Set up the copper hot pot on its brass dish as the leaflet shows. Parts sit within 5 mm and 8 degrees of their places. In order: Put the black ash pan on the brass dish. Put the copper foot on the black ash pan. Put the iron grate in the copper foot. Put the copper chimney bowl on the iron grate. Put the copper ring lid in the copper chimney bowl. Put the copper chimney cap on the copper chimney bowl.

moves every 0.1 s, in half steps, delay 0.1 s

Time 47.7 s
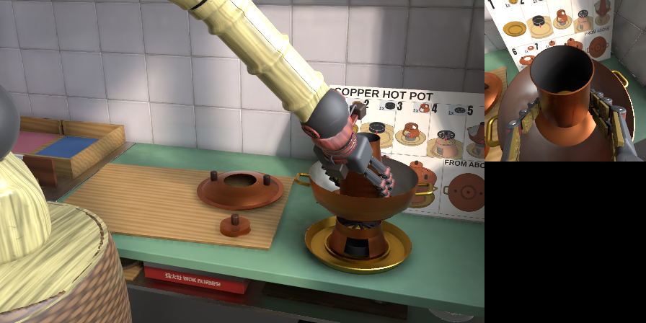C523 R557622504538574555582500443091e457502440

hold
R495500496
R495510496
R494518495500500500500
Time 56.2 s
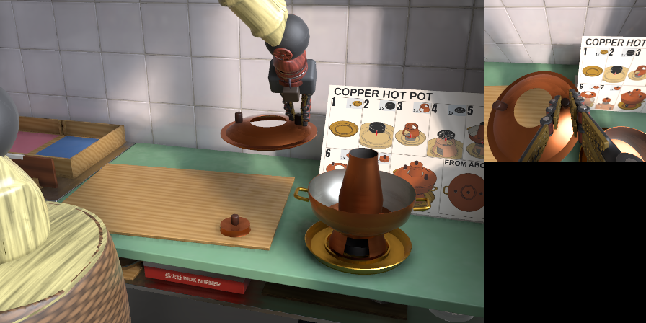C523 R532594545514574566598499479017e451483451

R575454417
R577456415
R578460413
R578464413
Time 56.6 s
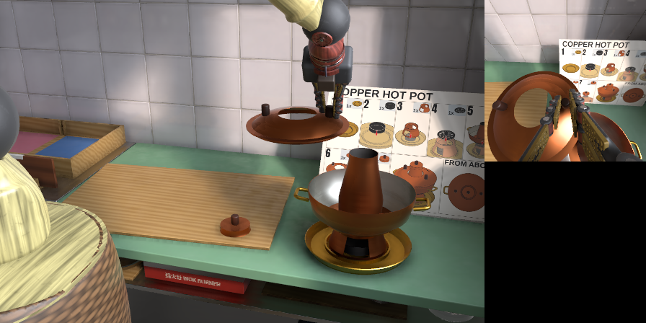C523 R549586527514574565598499479017e457482445

R579468412
R577474411
R575486414502500501500
R567498421
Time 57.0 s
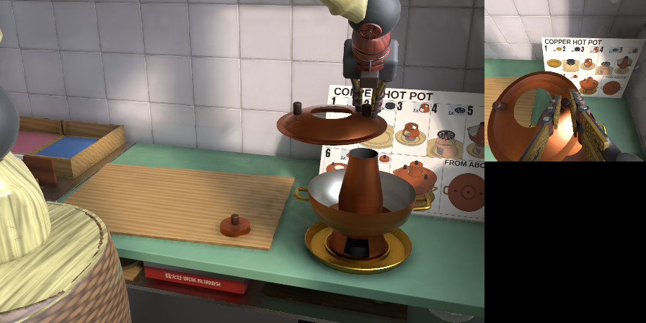C523 R565581509514574565598500480017e466483439

R553512440
R534522458
R514524478
R502518491
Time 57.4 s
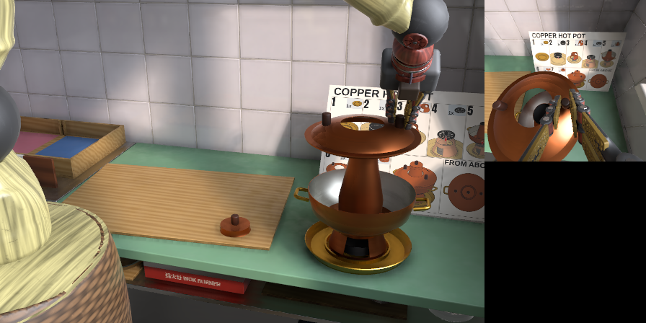C523 R574585500514574566598500480017e472488436

R498506496
hold
R498494496
R497494498500500503500
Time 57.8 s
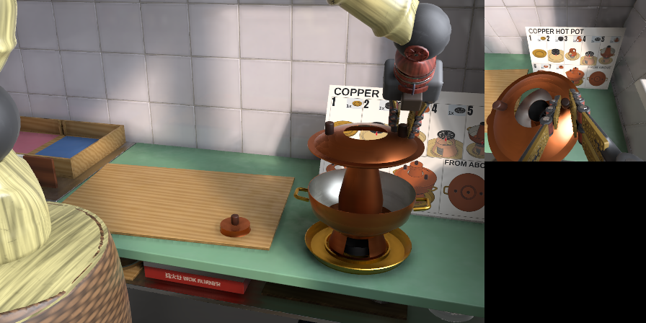C523 R574588500514574566598499479017e473489436

Re503512502
hold
hold
hold
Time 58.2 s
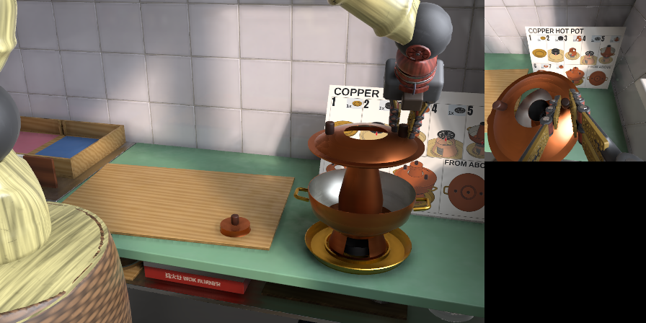C523 R574588500514574565598500479017e473489436

hold
R496508499
R494524498500500503500
R493544500
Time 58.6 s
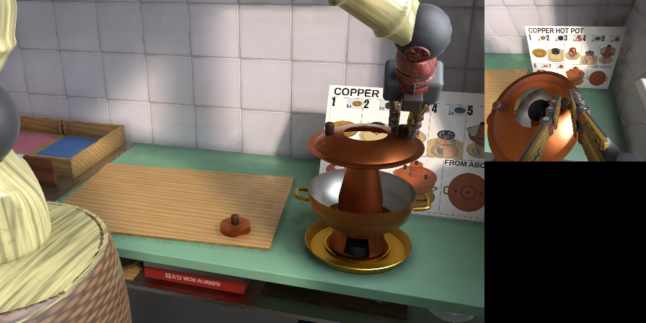C523 R574590500514575565598500479017e474490436

R496554499502500504500
R494560498
R495556496500500503500
R495544496
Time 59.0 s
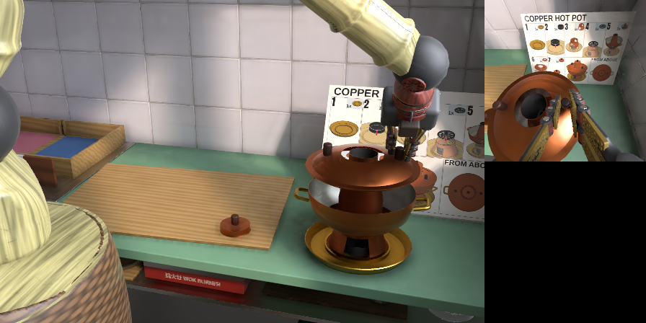C523 R574604500513575565598501480017e478496437

R497534498
R497524498
R497520498
R497514498
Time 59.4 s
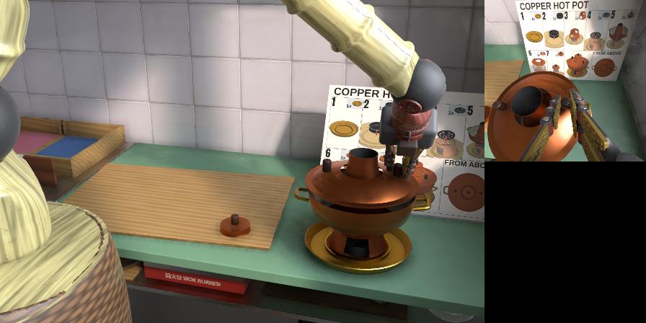C523 R574610500513575565598501480017e480500438

R497510498
R497506498
R496504499
R496500499
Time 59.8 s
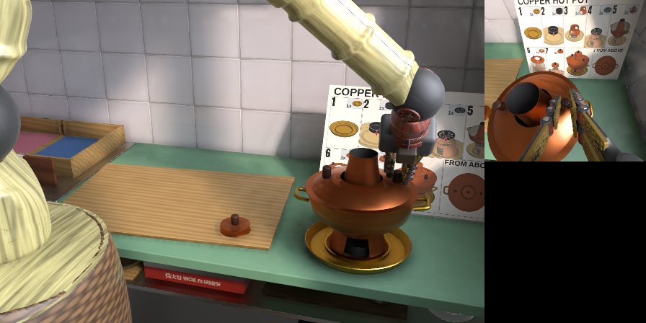C523 R574612500513575565598501480017e481501438

Re499512502
hold
hold
hold
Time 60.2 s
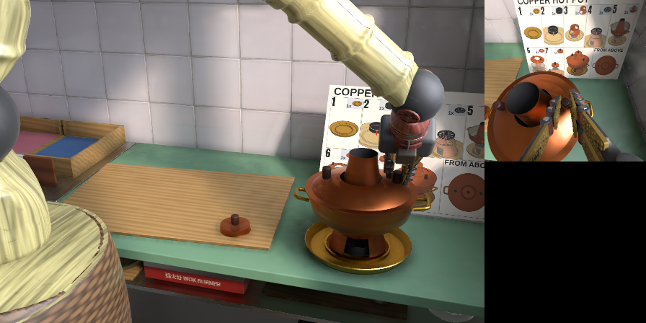C523 R574612500513575565598501479017e480502438

R498498499500500500513
hold
hold
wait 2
R498496499
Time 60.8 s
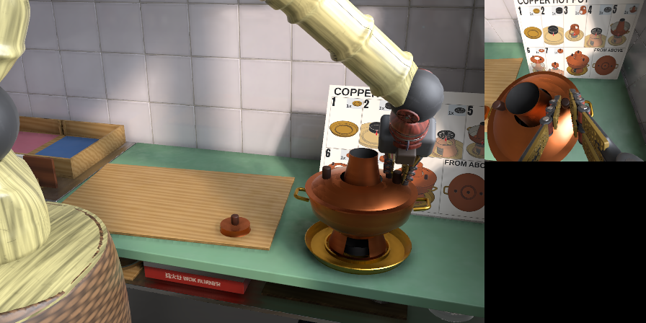C523 R574613500513575565598501479022e481502438

hold
hold
hold
hold
R496478492
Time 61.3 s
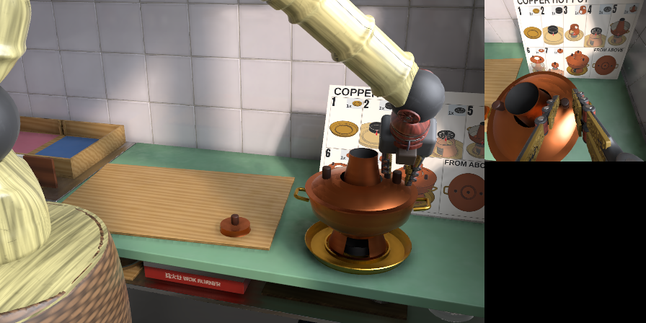C523 R574612500513575565598501479030e481502438

R493456482500500500516
R487428470
R475416464
R449428461500502500500
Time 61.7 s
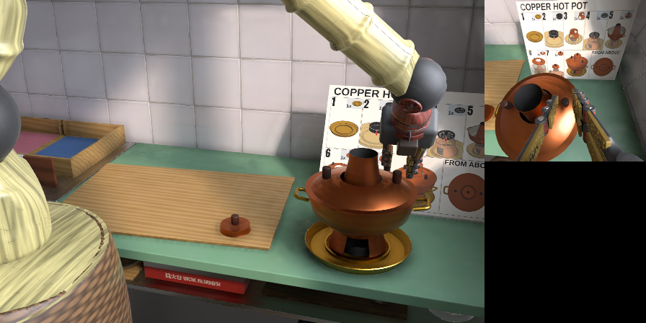C523 R572604496513575565598501479030e475494435

R424454465
R399488471499502502500
R391508478497504500500
R385530486
